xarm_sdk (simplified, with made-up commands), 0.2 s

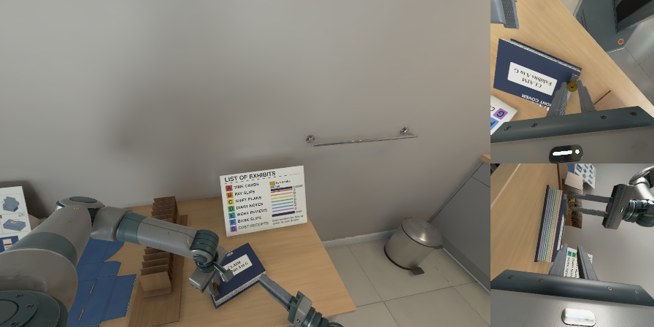R 454 85 102, 34 94 -5, 2 5 100, 24. L 382 247 86, 0 0 -100, -99 15 0, 25. Base. Camera 137 32 852, 75 29 -59, 36 -93 0
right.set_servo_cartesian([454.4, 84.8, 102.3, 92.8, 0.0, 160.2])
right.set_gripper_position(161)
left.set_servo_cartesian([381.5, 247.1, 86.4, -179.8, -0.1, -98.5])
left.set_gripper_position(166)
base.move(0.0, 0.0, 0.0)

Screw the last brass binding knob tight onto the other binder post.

right.set_servo_cartesian([454.5, 84.6, 102.2, 92.8, 0.0, 160.2])
left.set_servo_cartesian([381.8, 246.4, 81.5, -179.8, -0.1, -98.5])
left.set_gripper_position(114)
base.move(0.1, 0.0, 0.0)
